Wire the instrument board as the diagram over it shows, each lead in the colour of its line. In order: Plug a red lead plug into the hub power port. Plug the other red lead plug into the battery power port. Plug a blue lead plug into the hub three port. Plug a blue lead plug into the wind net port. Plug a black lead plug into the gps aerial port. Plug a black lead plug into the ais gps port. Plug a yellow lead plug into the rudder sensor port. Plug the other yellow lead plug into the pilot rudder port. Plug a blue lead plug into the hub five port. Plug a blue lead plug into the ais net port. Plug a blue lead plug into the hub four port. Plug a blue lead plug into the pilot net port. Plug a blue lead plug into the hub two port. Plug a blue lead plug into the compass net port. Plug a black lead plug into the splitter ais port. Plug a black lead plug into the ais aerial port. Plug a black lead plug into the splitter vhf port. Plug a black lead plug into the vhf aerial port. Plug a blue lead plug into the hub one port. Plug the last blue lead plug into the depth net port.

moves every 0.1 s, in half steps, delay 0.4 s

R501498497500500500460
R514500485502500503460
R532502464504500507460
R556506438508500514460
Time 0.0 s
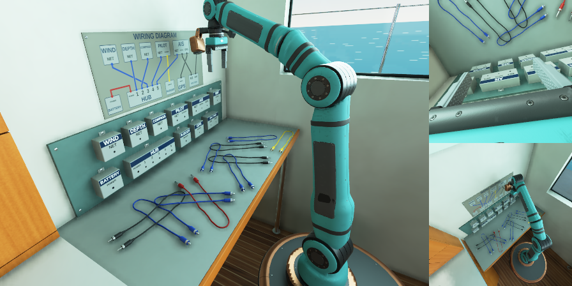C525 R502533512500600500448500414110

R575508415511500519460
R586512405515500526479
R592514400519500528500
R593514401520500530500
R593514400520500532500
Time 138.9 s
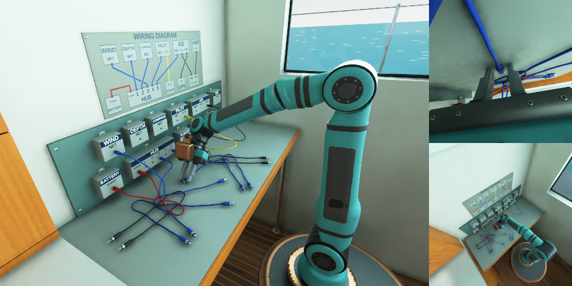C525 R464628436466570438588500453024

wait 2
R502472504
R504442507500504500500
R505404513500516500500
R507380517500528500500
R506366519500542500500
R507360522501548502500
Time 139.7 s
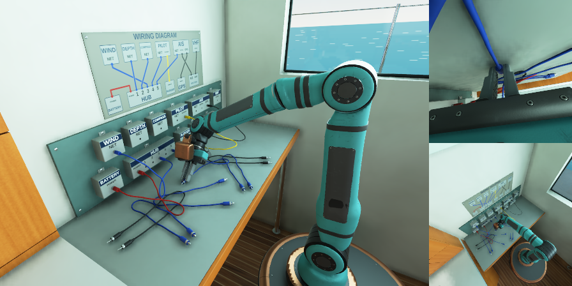C525 R464628436467571438588500453012

R509362530501556502500
R514368543501560502500
R522384564500564500500
R531402583500566500500
R538430603500568500500
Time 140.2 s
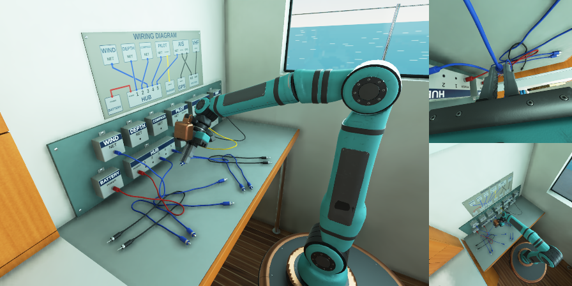C525 R465606440456571445577499437012

R543452617502570501500
R546476625502570501500
R548492629502570501500
R551500629502570501500
R553504634502570500500
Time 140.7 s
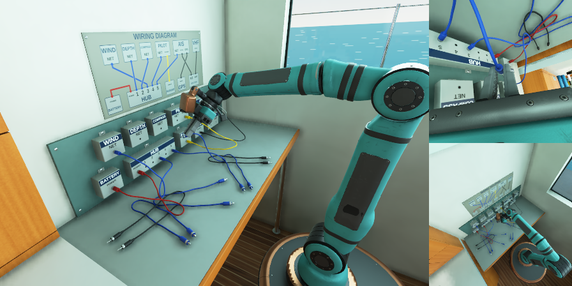C525 R469583453437571469544499410012

R555504638502570500500
R554504640502568500500
R548506641502562500500
R536508642502556500500
R513510641502546499500
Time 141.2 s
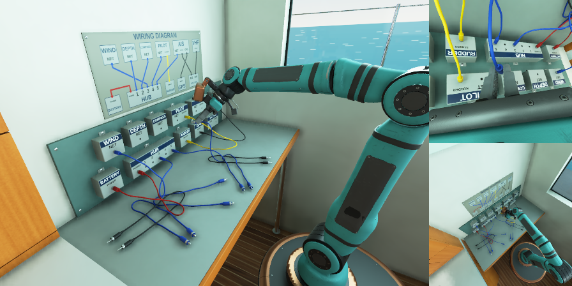C525 R479581478429570501497499400012

R488512632502534499500
R467512602502522499500
R456512569
R465508534502504499500
hold
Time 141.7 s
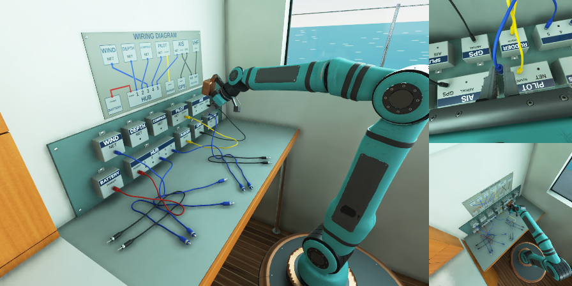C525 R487582506435570530457499410012

hold
hold
hold
hold
R501496497
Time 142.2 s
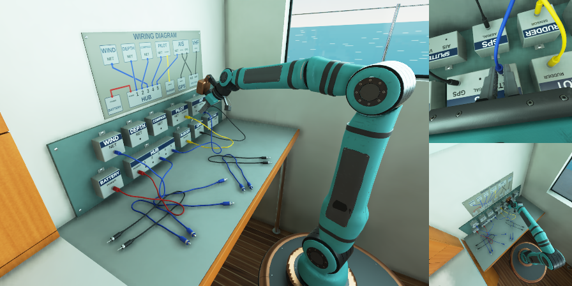C525 R480584521439570537448500414012

R501496495
hold
hold
hold
hold
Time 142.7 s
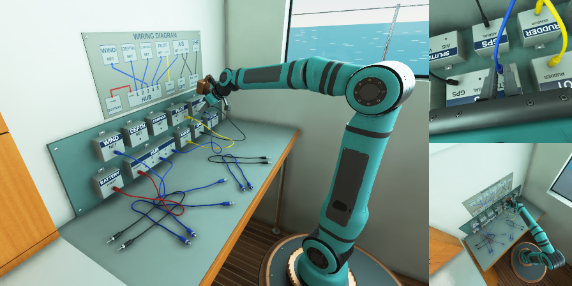C525 R480584521439570537448500414012

hold
R500496500
R495496503
R491496505
R488496507
R487496506
R487496506
R489498504
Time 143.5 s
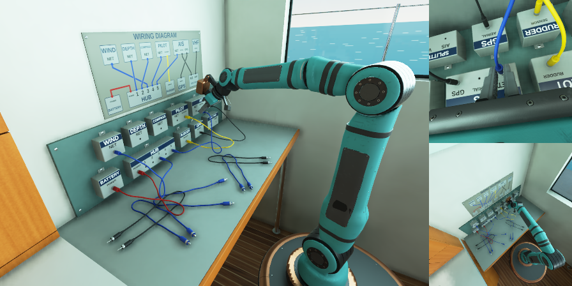C525 R480584521439570537448500414012

R487498506
R485500507
R484500508
R482500509
R482502509
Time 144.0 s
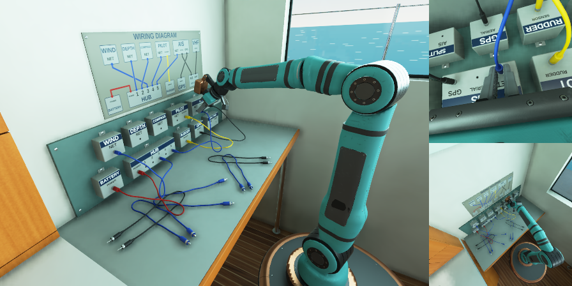C525 R478584522440571536448500415012

R501498497500500500500
R501498497501500502500
hold
hold
hold
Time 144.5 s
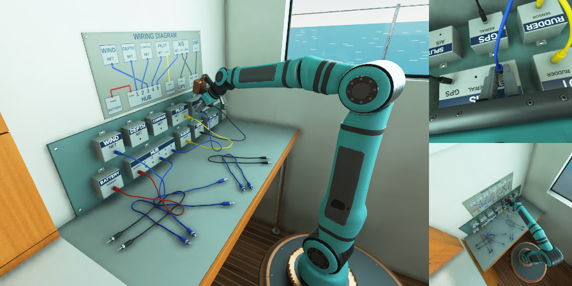C525 R476584523440571536448500414012

hold
hold
R499498498501498502500
hold
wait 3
R499498498502500499512
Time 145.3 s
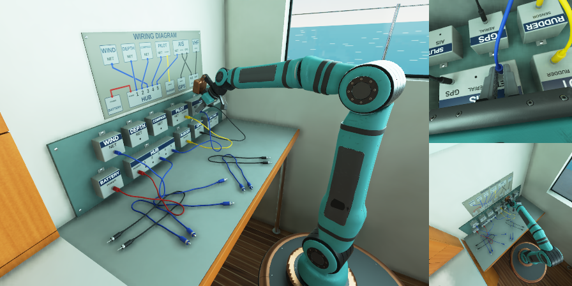C525 R476584523440571536448500414012

hold
hold
hold
R513486490
R530466480
R554446461501502502500
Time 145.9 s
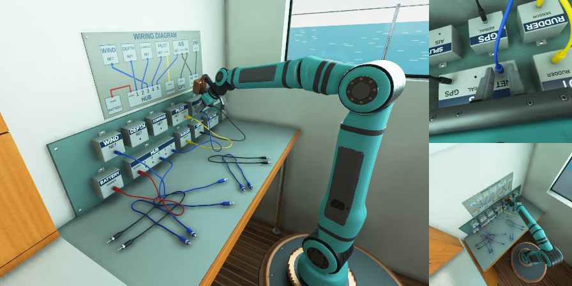C525 R476584523439571536449500414024

R577432442501508502500
R594438423501518502500
R602450407500528500500
R603468398500536500500
R602486391499540498500
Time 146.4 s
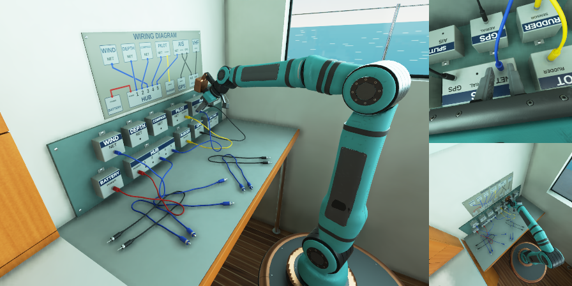C525 R479580521439571537449500414024

R600496391499544498500
R599502389500548497500
R599504387501550499500
R601506386500552500500
R602506387500552500500
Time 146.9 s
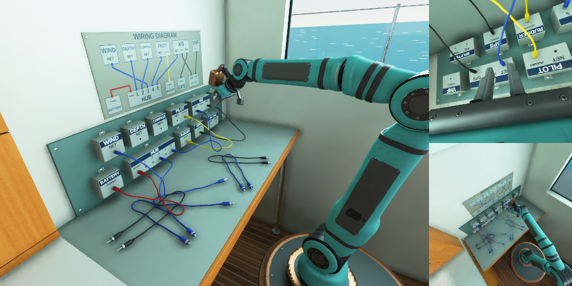C525 R498571504446570547434500425024

R603506388500552500500
R602508387498548499500
R604508387498546499500
R594506395498538499500
R582506409498532499500
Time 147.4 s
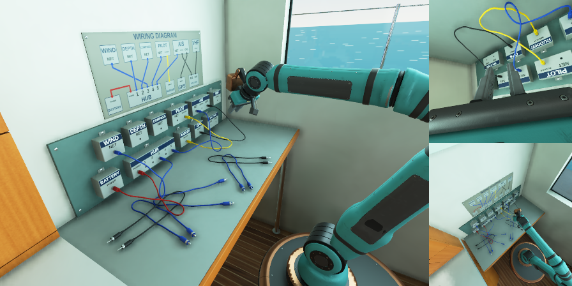C525 R518573481465570562413500451024

R559504433498522499500
R535504460
hold
hold
hold
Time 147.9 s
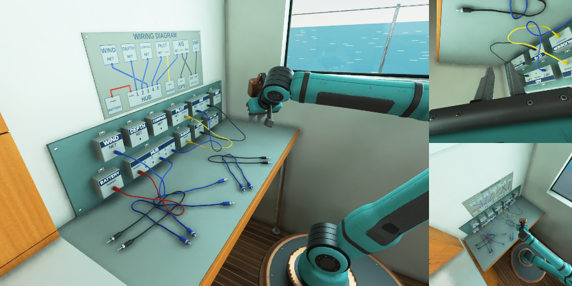C525 R538574459485570570402500479024

hold
hold
hold
R496500499
hold
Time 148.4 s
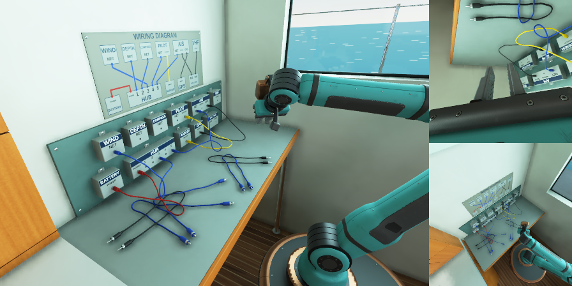C525 R542575454489570570401500484024

hold
hold
R500498500
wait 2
R478504488500508500500
R455508477500518500500
R425516464500532500500
R407520456500542500500
R396526449500552500500
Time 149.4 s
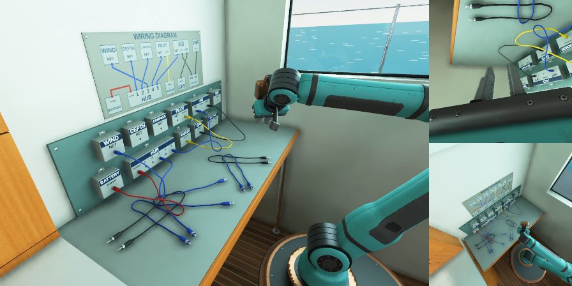C525 R542575454489571570401500484024

R393530448500558500500
R397538449500564498500
R405546450500566498500
R412558454500566498500
R416568455500566500500
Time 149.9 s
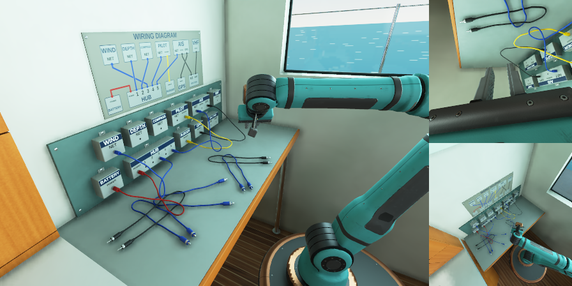C525 R529577448503571571400500505024

R425580460500566500500
R430590463500564500500
R437600467499560498500
R446602471499554498500
R457592478499540499500
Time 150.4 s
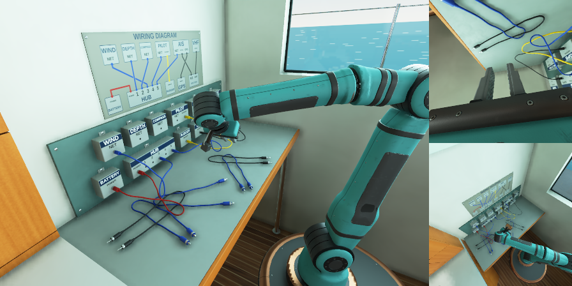C525 R509587439533571563412500547024

R468570482499526501500
R483542489
hold
hold
hold
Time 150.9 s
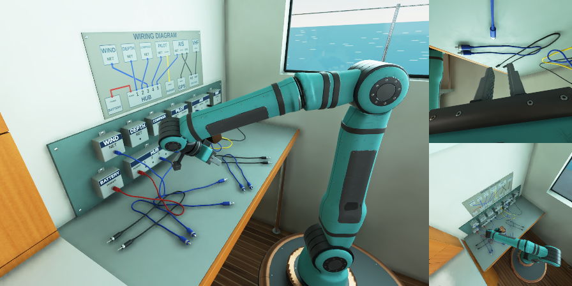C525 R496607432556570544437500578024

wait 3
R504498501
hold
hold
R515514506500506500500
R528534513500514500500
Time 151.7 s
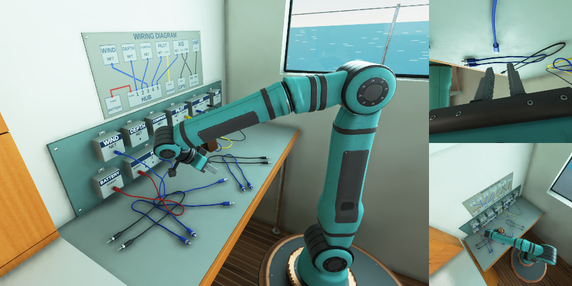C525 R494612431557571541442500581024

R542558520500522500500
R546572524500526500500
R538572519500520500500
R525560512
R512538504
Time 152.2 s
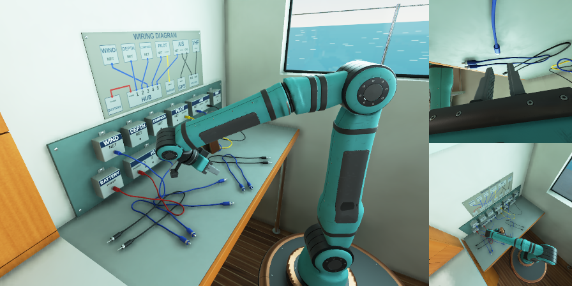C525 R496614431559571540444500583024

hold
hold
R502498501500500500476
hold
hold
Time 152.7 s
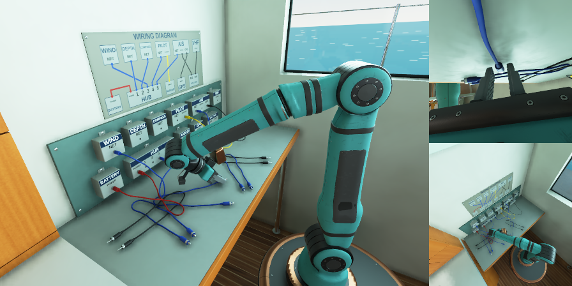C525 R502628435563570532454500589024

hold
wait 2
R501466498
R499430497500496500500
R496386495500486500500
R489360494500474500500
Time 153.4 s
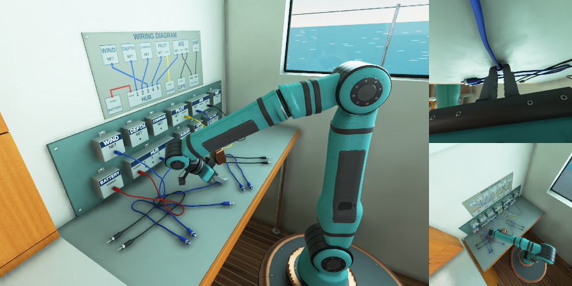C525 R502628435563570532454500589012

R482346490500464500500
R475340487502456501500
R471340486502452501500
R469338484502448501500
R469338484501444498500
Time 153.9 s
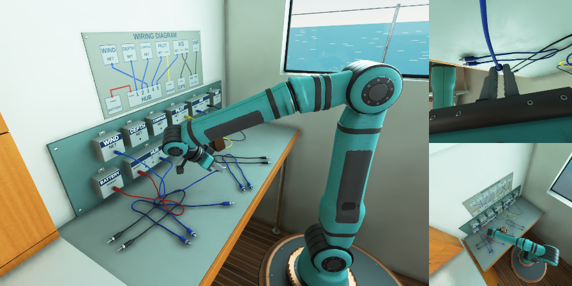C525 R501611434560571537447501585012

R467338484501440499500
R469338485507436496500
R467338485513434493500
R467336484519432493500
R465334483523432493500
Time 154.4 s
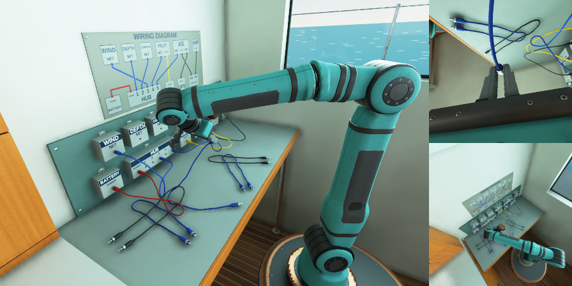C525 R495579431544571555421500562012

R466334483526430495500
R466334482526430497500
R467334483527430502500
R467334484526430504500
R464334483526428507500
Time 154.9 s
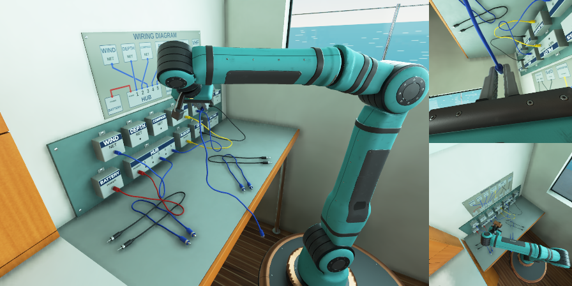C525 R488547428517563576402500521012

R464332484525428507500
R465330484523430509500
R468340488520434511500
R478388506515436511500
R494452528508440507500
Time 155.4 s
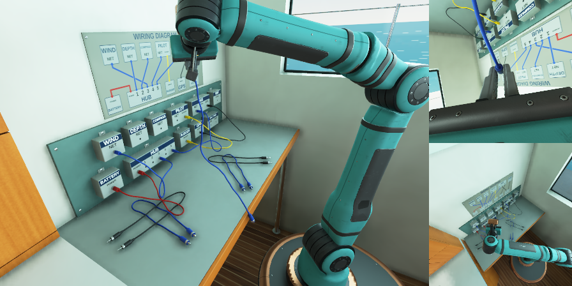C525 R480515425477549584404500474012

R511530548500444500500
R524590554492448494500
R526630554488452489500
R523648553486456485500
R514654551486468483500
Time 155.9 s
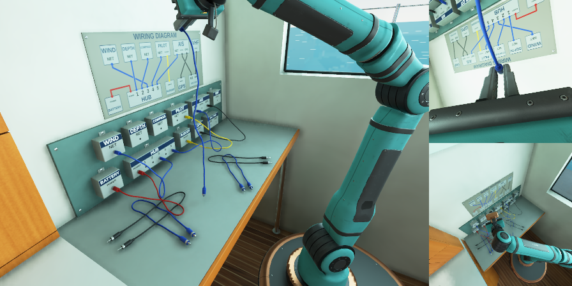C525 R475492425441539570424501435012

R503656548486480481500
R492656546487492480500
R481658545487496480500
R472656543488500479500
R466656541488500479500
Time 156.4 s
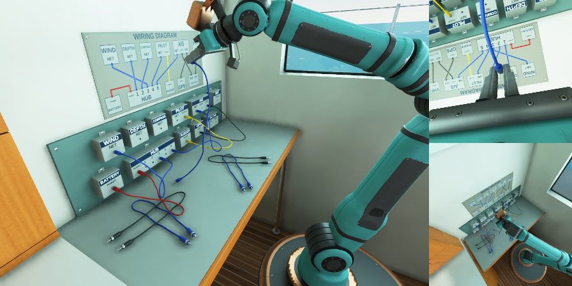C525 R479515435427548548445500416012

R464654538488500479500
R464652538489500481500
R464652538492500486500
R464650538
R464650538
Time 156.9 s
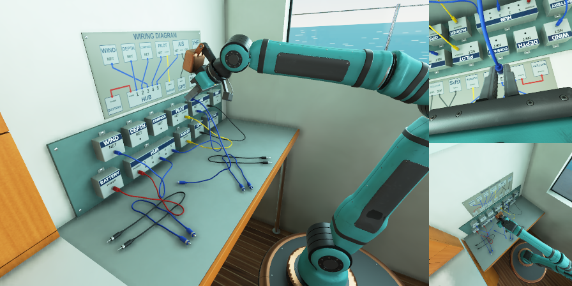C525 R474549445433563540449500414012

R462648539
R456646540
R449642544
R436634550
R427622553
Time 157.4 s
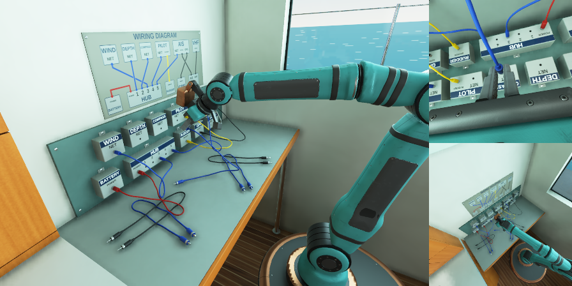C525 R466580453438570537449500414012

R426596549
R437568540
R463534524500500500500
R484512512
hold
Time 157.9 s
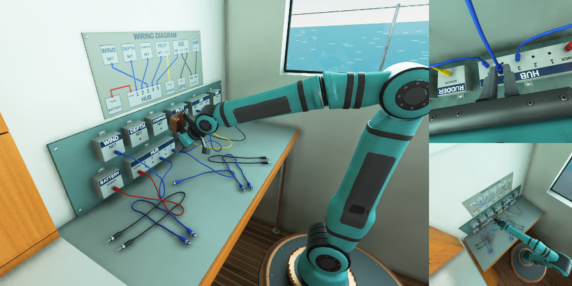C525 R454608463438570537449500414012

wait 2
R500498500
R496498500
R492498502
R488498503
R489498504
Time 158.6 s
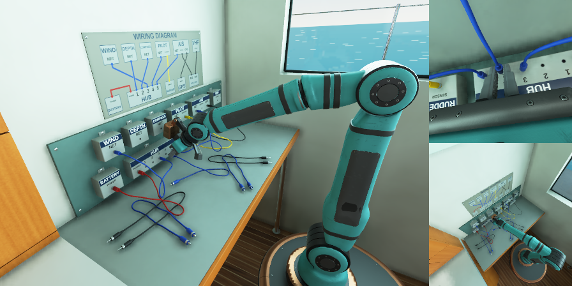C525 R448615467438570537449500414012

R489498504
R490498506
R488498507
R488498507
R485498509
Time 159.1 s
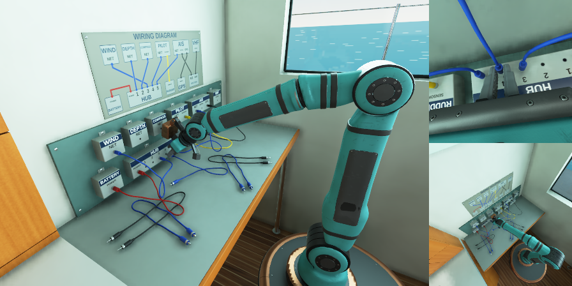C525 R446615468438570537449500414012

R485500509
R481502511501500502500
R479502512
R479504512
R502498499501500502500
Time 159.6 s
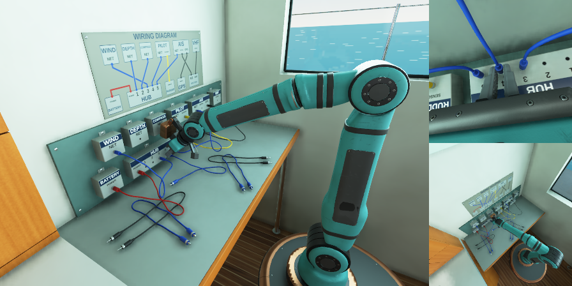C525 R444615469439570536449500414012

hold
hold
hold
hold
hold
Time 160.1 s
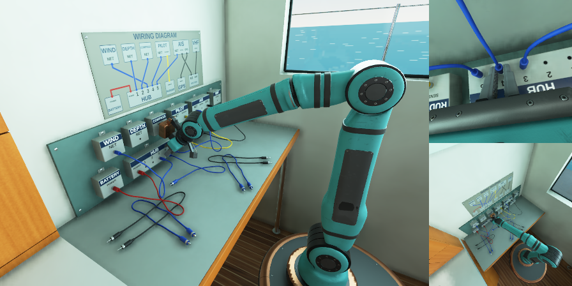C525 R443615469440571536449500414012

hold
hold
hold
R500498500500500500512
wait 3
R512486493
R527468484501500502500
